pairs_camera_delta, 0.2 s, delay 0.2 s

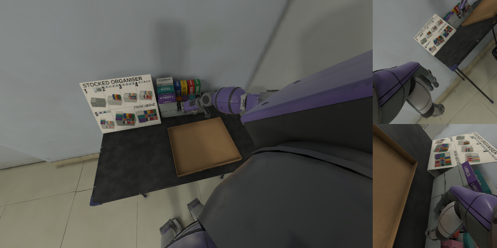R 24 -74 814, 4 26 96, -99 -12 8, 26, tips 15 19 124, 15 76 126, 6 43 74, -10 40 66. L -467 470 325, -18 39 90, 2 92 -39, 40, tips 15 -19 124, 24 -74 125, 6 -75 125, -10 -40 66. Base. Head -35 55. Camera 1417, 0 -57 -82

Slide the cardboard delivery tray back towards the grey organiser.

R: position x=+10 y=+27 z=-27 rotation rx=-2.3 ry=+3.6 rz=+6.8 grip=-1 thumb thumb_x=+0 thumb_y=+0 thumb_z=+0 index index_x=+0 index_y=-2 index_z=+0 middle middle_x=+0 middle_y=+0 middle_z=+0 ring ring_x=+0 ring_y=+0 ring_z=+0 | L: position x=+0 y=+0 z=+0 grip=-1 thumb thumb_x=+0 thumb_y=+0 thumb_z=+0 index index_x=+0 index_y=+0 index_z=+0 middle middle_x=+0 middle_y=+0 middle_z=+0 ring ring_x=+0 ring_y=+0 ring_z=+0 | base forward=+0 left=+0 turn_left=+0.0
